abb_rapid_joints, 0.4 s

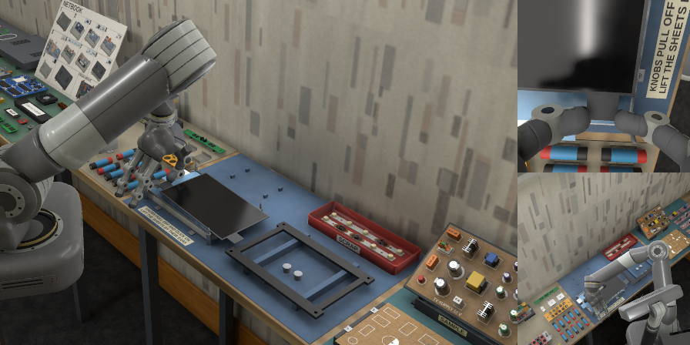R joints 12 51 73 122 -77 66 -132, 364 328 47, -2 4 -100, -88 -48 0, 21, tips 0 -25 159, 30 110 168, 0 20 160, -30 109 168. Torso joints 694. Base. Camera 222 -1080 899, 23 83 -50, 97 -25 3
MoveAbsJ [12.3,50.5,73.1,122.2,-77.0,65.6,-132.0], vmax, fine, tool0;
g_MoveTo 21.4;
Set_thumb [0.0,-24.6,158.6];
Set_index [30.3,109.7,168.2];
Set_middle [0.0,20.1,160.0];
Set_ring [-30.3,109.1,168.1];
Set_torso [693.7];
Set_base [0.0,0.0,0.0];

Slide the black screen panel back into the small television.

MoveAbsJ [6.3,51.7,73.2,119.9,-77.6,66.2,-127.6], vmax, fine, tool0;
g_MoveTo 6.9;
Set_thumb [0.0,-21.1,156.9];
Set_index [30.3,109.8,168.1];
Set_middle [0.0,15.6,158.0];
Set_ring [-30.3,109.2,168.0];
Set_base [0.1,0.0,0.0];
